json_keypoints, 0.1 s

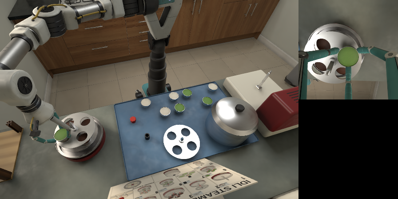R 525 -658 143, -1 0 -100, -54 -84 1, 48, tips 0 -31 199, 27 15 200, -26 16 199. Base. Camera 922 -424 734, -58 21 -79, 36 93 -1
{"arm": {"points": [525.8, -657.4, 263.0, 543.5, -629.0, 142.8, 506.4, -686.3, 143.2], "thumb": [0.0, -30.8, 199.1], "index": [26.5, 14.8, 199.6], "middle": [-26.1, 15.6, 199.1]}, "base": [0.0, 0.0, 0.000]}

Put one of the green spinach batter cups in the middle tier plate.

{"arm": {"points": [525.3, -657.7, 248.1, 539.2, -635.6, 128.0, 510.2, -680.3, 128.3], "thumb": [0.0, -23.3, 197.8], "index": [15.6, 8.8, 196.6], "middle": [-16.2, 9.2, 196.6]}, "base": [0.0, 0.1, 0.000]}
